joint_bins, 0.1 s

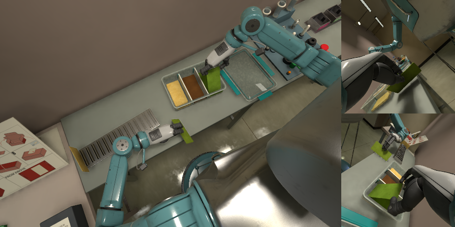R joints 49 27 -41 99 74 -85 -41, 455 -86 115, 0 0 -100, 1 100 0, 32, tips 16 15 108, 15 80 110, 6 43 66. L joints -1 47 -21 109 119 -59 -94, 303 136 51, 4 -64 -76, 0 76 -64, 0, tips 15 -41 125, 21 -55 126, 4 -54 126. Torso joints 311. Base. Camera 134 204 786, 32 -9 -94, -40 -91 -5

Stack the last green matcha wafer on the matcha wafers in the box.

131 125 127 118 128 129 122 46 128 128 128 128 128 128 128 128 128 130 127 127 126 128 125 126 0 128 128 128 128 128 128 128 128 128 128 128 128 128
